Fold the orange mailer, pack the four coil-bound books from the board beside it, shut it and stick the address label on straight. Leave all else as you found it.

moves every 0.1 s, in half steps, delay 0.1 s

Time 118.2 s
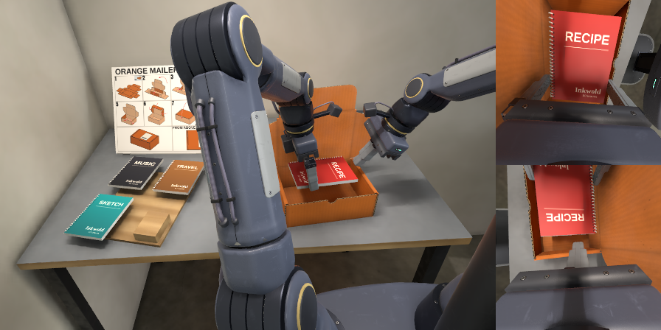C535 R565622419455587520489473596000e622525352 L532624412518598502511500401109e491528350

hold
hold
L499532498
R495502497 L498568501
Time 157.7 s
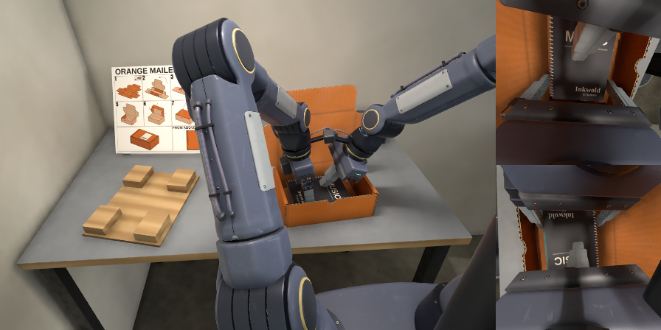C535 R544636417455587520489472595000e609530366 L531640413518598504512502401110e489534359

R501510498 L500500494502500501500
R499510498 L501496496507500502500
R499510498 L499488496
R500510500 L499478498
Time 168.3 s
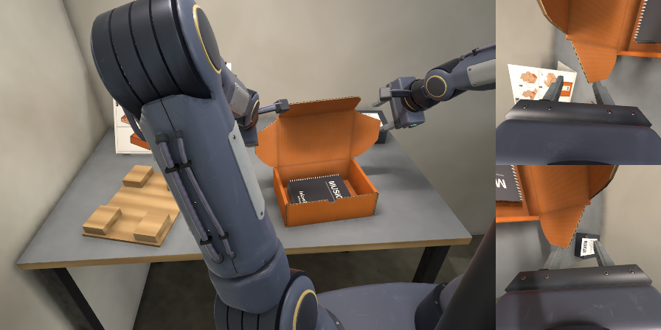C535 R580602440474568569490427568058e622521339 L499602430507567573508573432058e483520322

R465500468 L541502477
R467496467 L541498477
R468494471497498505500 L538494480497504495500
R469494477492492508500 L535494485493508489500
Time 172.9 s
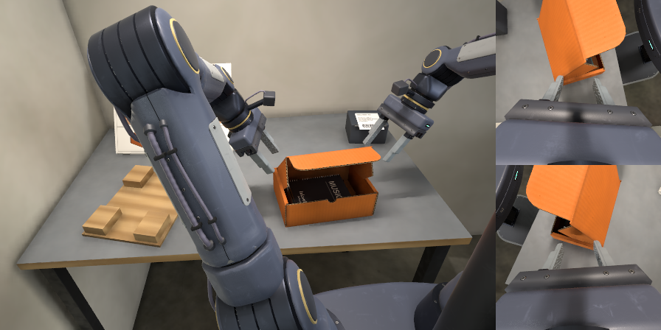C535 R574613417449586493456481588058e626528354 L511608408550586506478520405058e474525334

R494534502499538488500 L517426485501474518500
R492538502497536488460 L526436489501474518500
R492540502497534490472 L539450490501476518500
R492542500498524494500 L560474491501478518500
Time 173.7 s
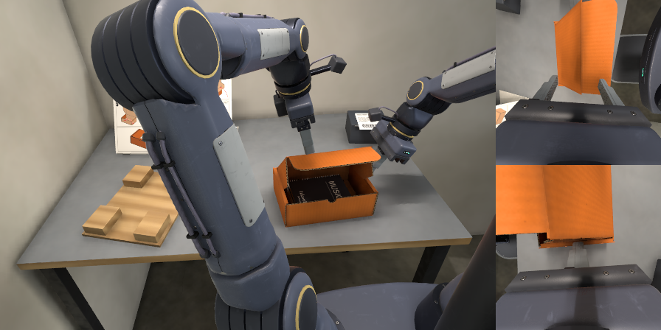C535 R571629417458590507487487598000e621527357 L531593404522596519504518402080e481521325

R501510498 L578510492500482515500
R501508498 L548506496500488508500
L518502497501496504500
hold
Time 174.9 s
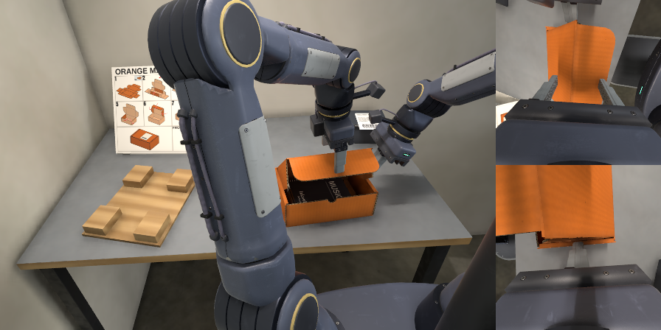C535 R571630417457590507488486598000e621528358 L544606403511597521512519403080e491521334

L499546511
L498544517e519506524
L497542521e519508526
L496534524e515508527
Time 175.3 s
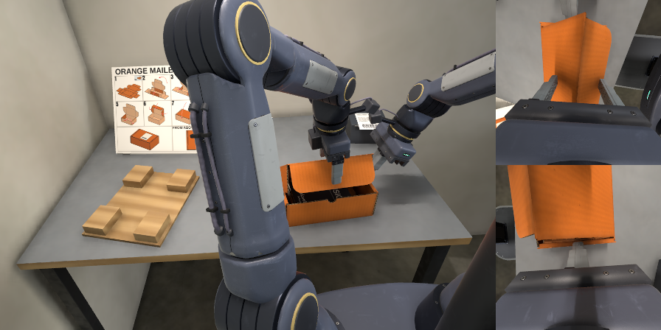C535 R571630417457590507488486598000e621528358 L544616405511597520512519403080e494522338

L496526524e510508524
L498522515
L499522502
L500526494
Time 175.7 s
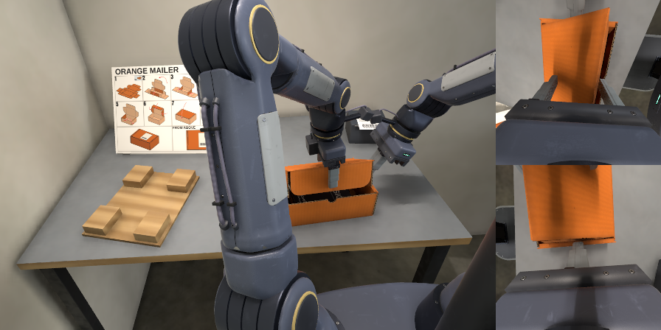C535 R571630417457590507488486598000e621528358 L544621409511597520512519403080e496524343

L501528487
L503520470
L504514453
L506516445
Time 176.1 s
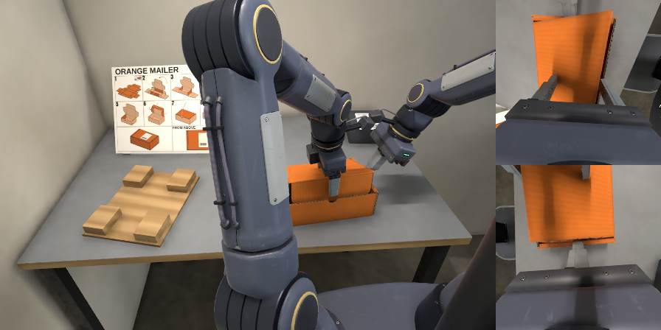C535 R571630417457590507487486598000e621528358 L544626404511597522512520403081e497523342

R501508498501500496500 L507520447
R501510496497502482500 L506526453
R503510495493504467500 L504526460498500499500
R503508495491504459500 L503524472
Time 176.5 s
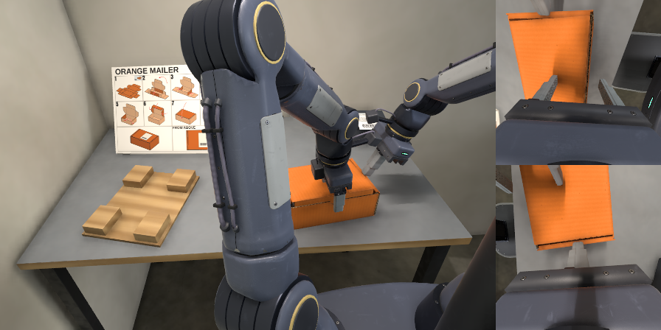C535 R571630418467594506488489599000e617527358 L545630395511597521512520403080e498522340

R503508497493502456500 L501518487
R501506496493502458500 L501510496
R501504496492502461500 L501504498
R501498496493502473500 L501490498
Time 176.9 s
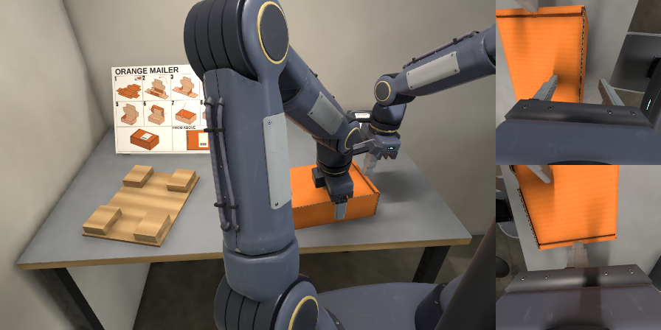C535 R572630418491600502488497599000e607526359 L545632394512597522513520403080e498522340

R501492496 L501476498
R501492496 L501476498
R501492498
hold
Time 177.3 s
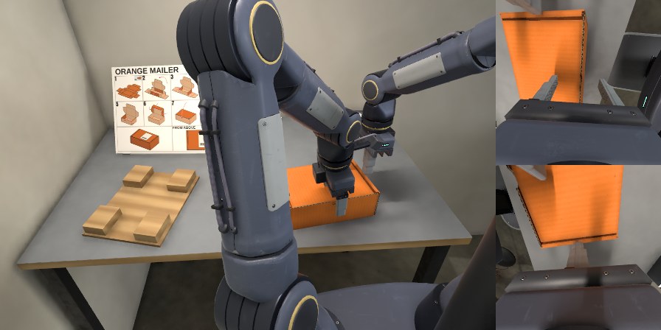C535 R572629417500600500488500599000e602526360 L545629394512597521512519403080e497522339

hold
R495500497502494499528 L492472502498500501460
R491502496502488499500 L479448508497500503460
R491508496 L452456521491498504460
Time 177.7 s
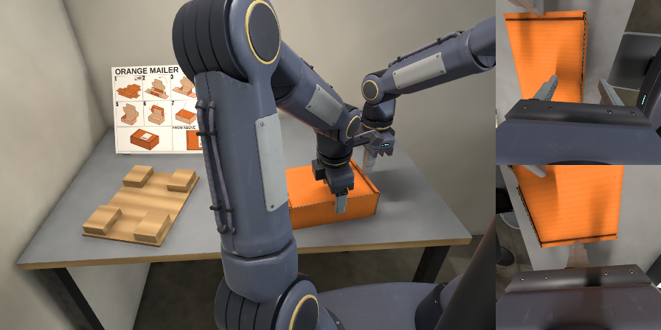C535 R571629417500600500485500599000e602526360 L544625395511597520512518402080e496522338

R498518499 L428486531486496508500
R500520500 L415502539482494509500
R503524495 L413506539482494511460
R504526491 L413506537482494511460
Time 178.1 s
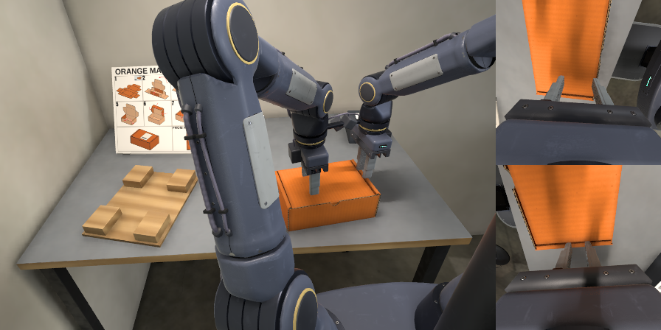C535 R570630418499600501483499598027e602527361 L527622402505600508515507401040e490523341

R504518491 L420508533486496510460
R504486491 L446524522489498507500
R502450493500500500500 L474538511
R483428515509496512500 L494536502
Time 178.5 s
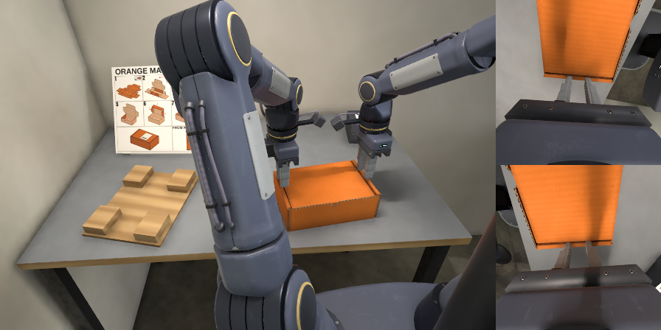C535 R570628417500600500483500599028e602527360 L516626407500600499517499401017e489526345

R462436535521494524500 L499528498
R445466560532494535500 L501522498
R440486580542496541500 L499524498
R452492593551502538500e512504507 L499526498
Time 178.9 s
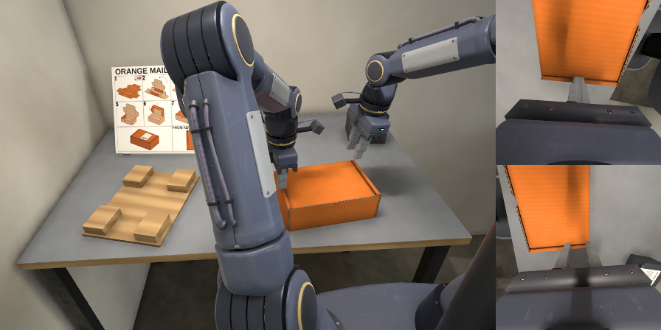C535 R562617426481597517481480596028e607524356 L516630408500600501517501401000e489527348

R474488598556508531500e509504504 L499522498
R501484599559516522500e501504504 L499508498e509502502
R527486596562522515500e485502504 L499492498
R551488586559526505500 L499490498
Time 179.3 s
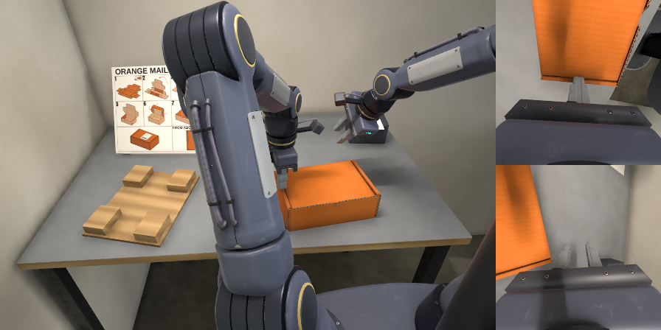C535 R559615449467575558497438578028e608526358 L515629408500600500517500401000e490527348

R573490574557532497500
R591494557553536490500e391508504 L501496496
R606496542549538483500
R621498526543542474500
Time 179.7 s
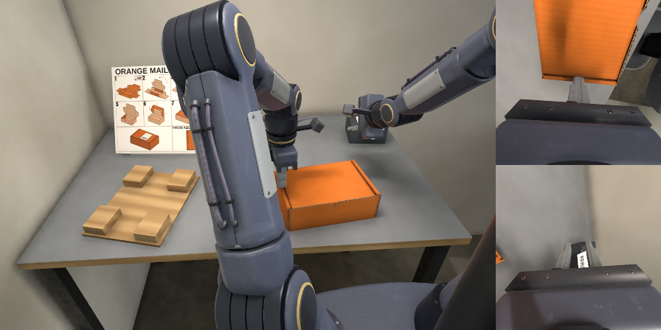C535 R577614462488549587508414550028e589527359 L515628407500600500517500401000e490527347

R613496512534540472500
R575494503522528480500 L499500498
R535496499
hold
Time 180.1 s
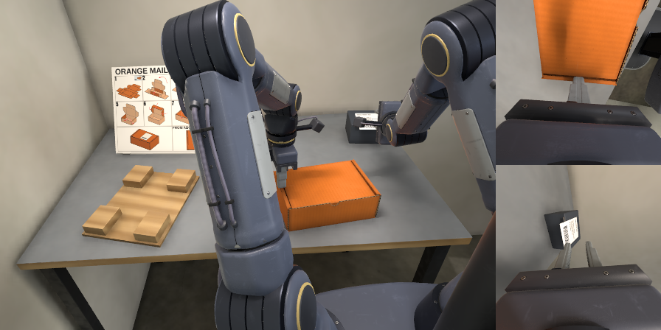C535 R592614464510534593504406534028e574533361 L515628408500600500517500401000e490526347

hold
hold
hold
hold
R501500498
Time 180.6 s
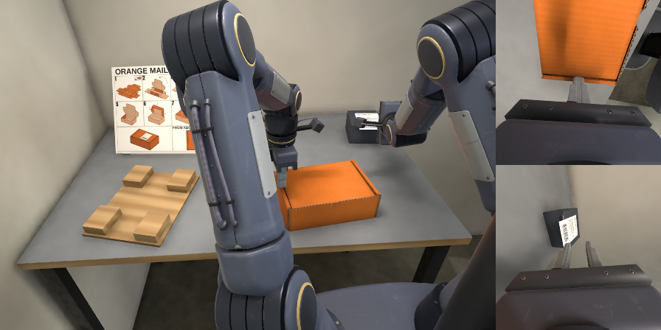C535 R592614464511534593504406534028e573533361 L515629407500600500517500401000e490526347

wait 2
R502528508514500498500 L507466496
R504558515526500497500 L517434494
R505578519532500496500 L539418498502502499500
R504570522530500496500 L557424504502500501500
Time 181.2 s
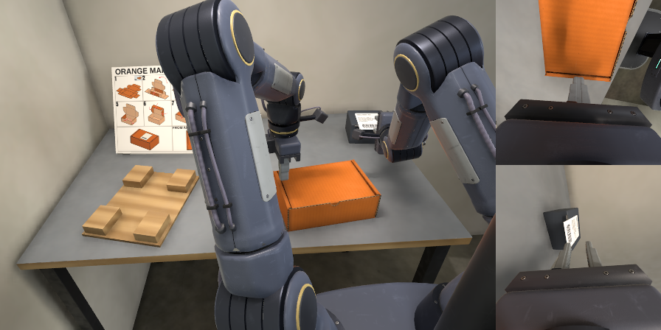C535 R593622466511523597503403523028e569540368 L518620407500600500517500401000e489525344

R506546531520500499500 L568430507504500501500
R507524544510500499500 L567436509
R507506550 L545456505
R506500546
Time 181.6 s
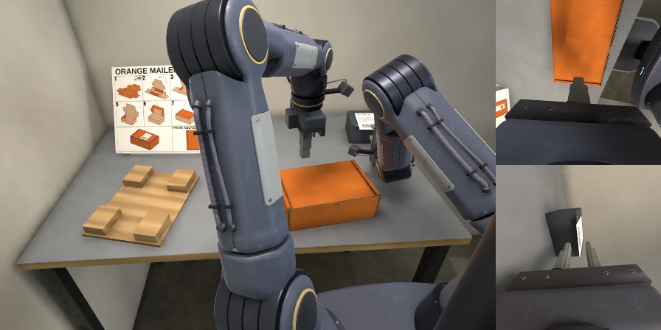C535 R594630474512510599502401510028e563557381 L531606409500600503516503401000e493524342

R504498530 L501498498
hold
hold
hold
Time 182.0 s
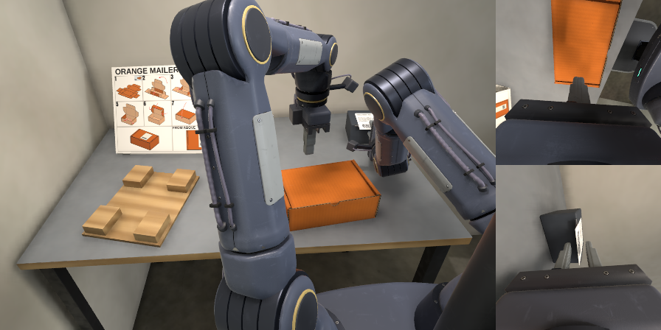C535 R595630479512511599501401511028e565559384 L531605409500600503516502401000e494524342

R499498498500500500472
hold
hold
hold
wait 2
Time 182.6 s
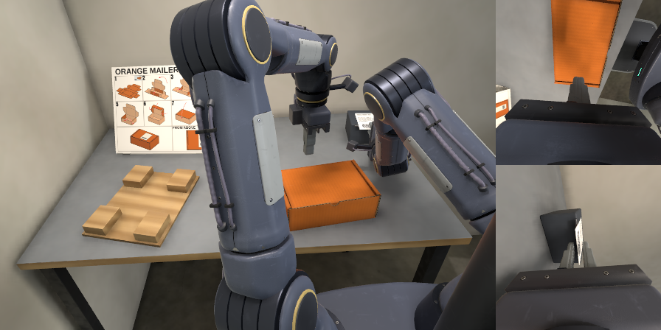C535 R594630479512511599501401511002e565559384 L531605409500600502516502401000e494524343

hold
hold
hold
hold
R501480496
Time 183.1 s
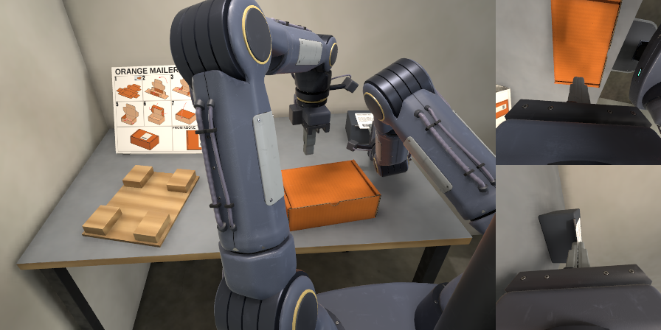C535 R595630479512510599501400510000e565559384 L531605409500600502516502401000e494524343

R501456496
R500436494498500501500
R498436486498498501500
R494444460496494501500
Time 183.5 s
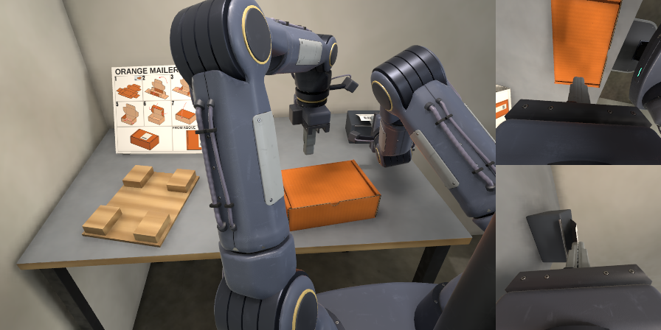C535 R594619478511511599502401511000e567550378 L531605409500600502516502401000e494524342

R490458430496492499500
R485474403498488499500
R481488387498486501500
R480494383498484501500
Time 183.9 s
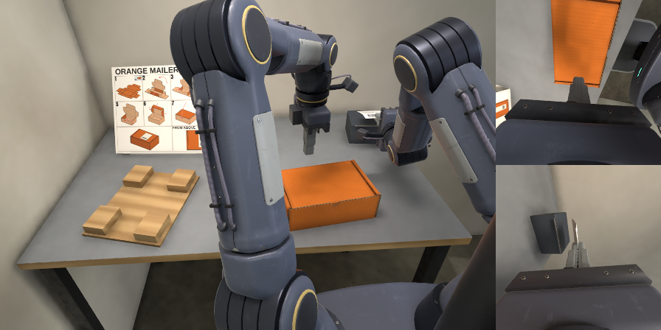C535 R592614460503514599500401514000e570538367 L531605409500600502516502401000e494524343

R476496384498484501500
R467498389498486501500
R455500392498488501500
R440504396498490499500
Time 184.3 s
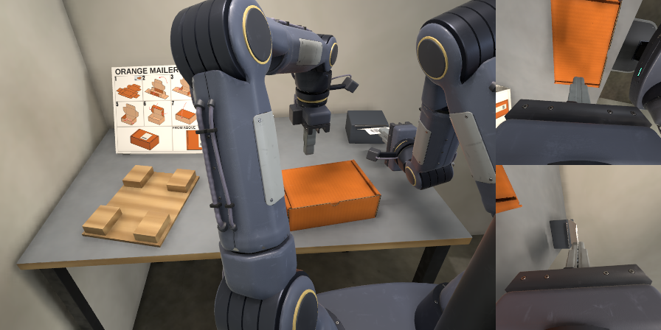C535 R585613437493516598499401516000e571531356 L531605409500600502516502401000e494524343

R430506405500492500500
R421508411500492500500
R418508416500494500500
R414508415500494500500
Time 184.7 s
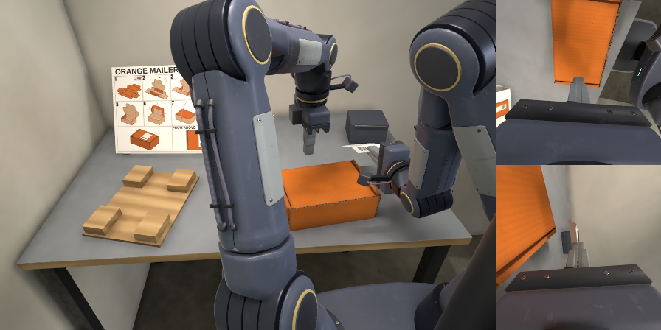C535 R572615421489517598498401517000e564530347 L531605409500600502516502401000e494524343

R412508418500494500500
R415508419500494500500e467506407
R422510423
R450506451500498500500
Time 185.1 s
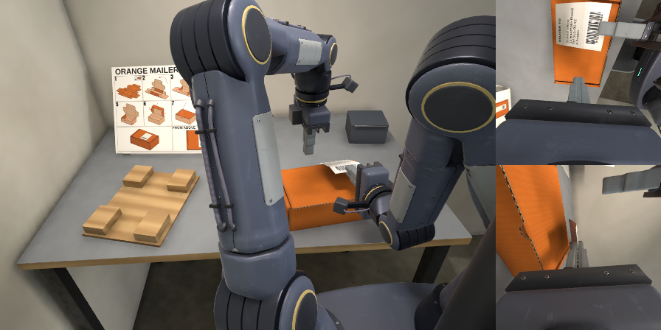C535 R552617402485517597498401517000e554532323 L531605409500600502516502401000e494524343

R480502480
hold
hold
R501498498500498500500
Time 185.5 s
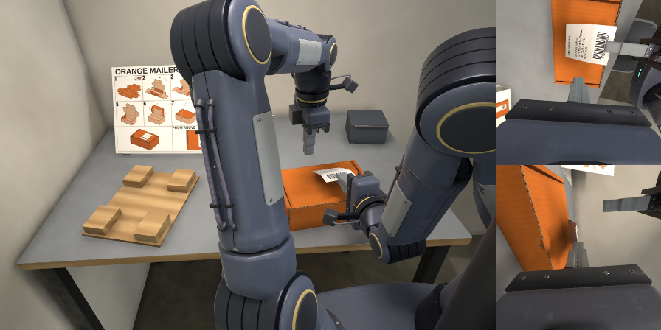C535 R549617400484517597497401517000e553533320 L531605409500600502516502401000e494524343

R501498498
R502508501500500500500 L506508500
R501524504 L512524505
R500536506 L519536508
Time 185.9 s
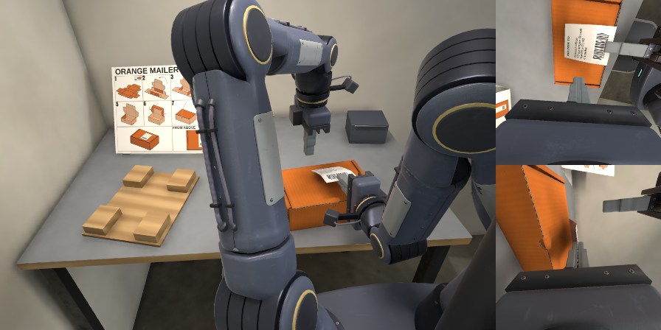C535 R550618400484517597497401517000e553533320 L532607409500600502516502401000e494524343

R500534506500502500500 L520538507
R499528504 L520538505502502501500
R501522502 L520538505
R501514502 L516530506
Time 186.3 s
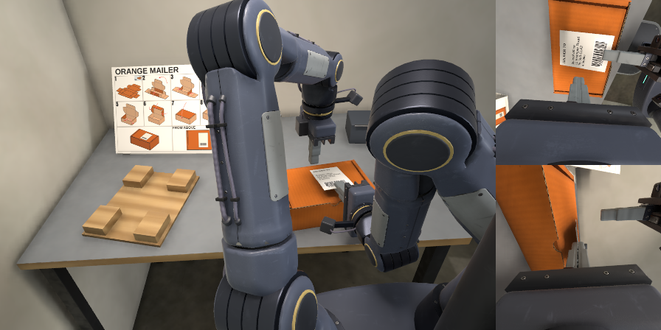C535 R549626401485517597497401517000e543542324 L536616411499600503515503401000e498526349

L509516504
hold
hold
hold
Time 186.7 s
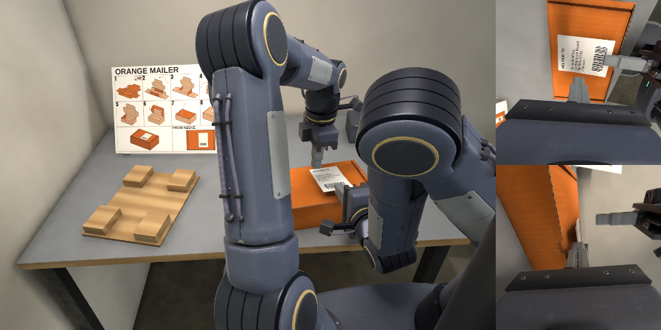C535 R549627402485517597498401517000e542543325 L537618412499600503515503401000e499527350

L528512505
L554526509
L556536508
L536538505
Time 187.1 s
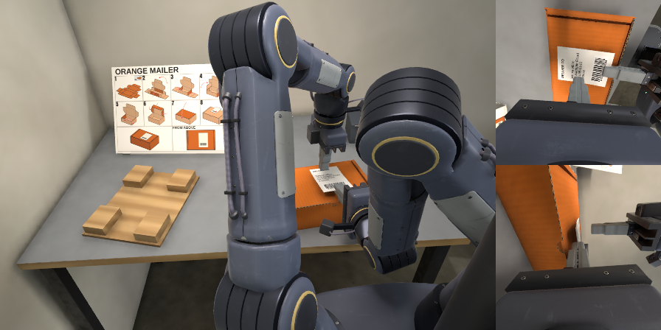C535 R549627402485517597497402517000e542542325 L545623414499600503515503401000e505529354

L517536502
L506530498
L501520498
L499512498
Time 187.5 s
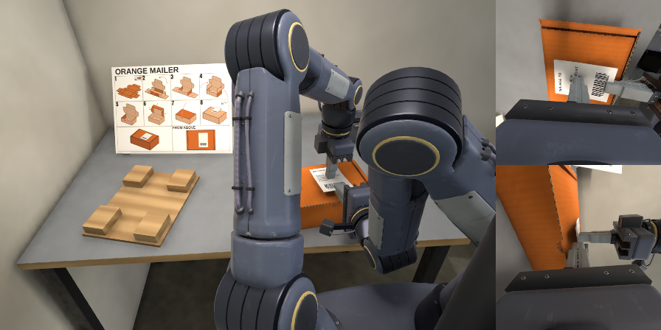C535 R549627402485517597497402517000e542542325 L547629414499600503515503401000e507531357

L499512498
L500512500
L500512500
L500512500500500500500
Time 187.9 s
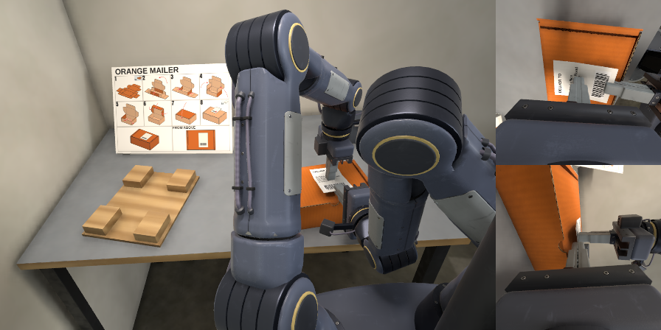C535 R549627401485518597497402518000e542542325 L547629414499600503515503401000e507532358

hold
hold
R501494498502500499513
hold
R501492498
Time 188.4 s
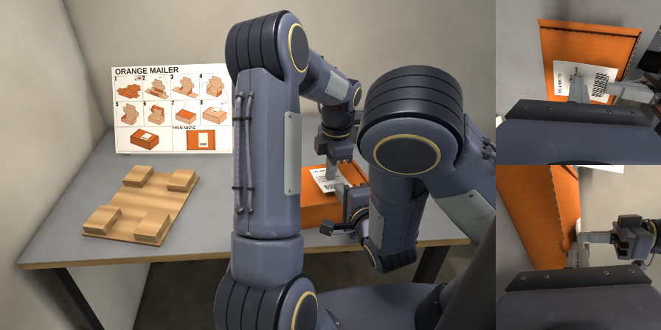C535 R549627401485519597497402519000e543542325 L547629414500600503515503401000e507532358

R501490498
R501492498
R500496494
R504498476
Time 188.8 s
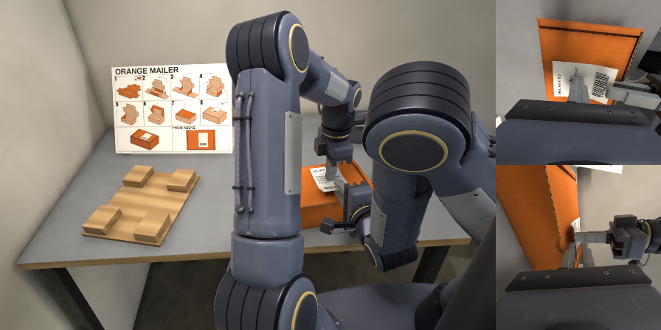C535 R549626401485518597497402518013e544541324 L547630414499600503515503401000e507532358

R506496461
R503484479494500500500
R499476511487500497500
R497488542487500499500
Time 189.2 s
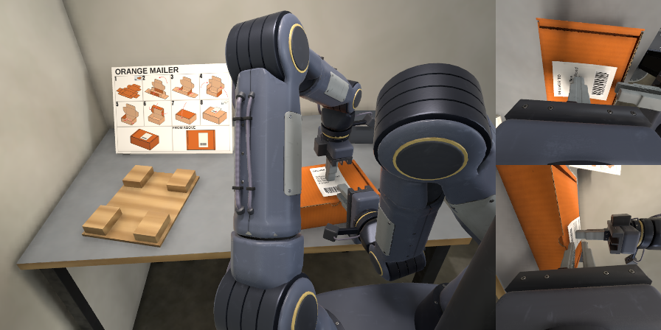C535 R550624397485519597497402519013e546539320 L547630414500600503515503401000e507532358

R493506553492500500500
R495518543496500499500
R495518522
R498518509
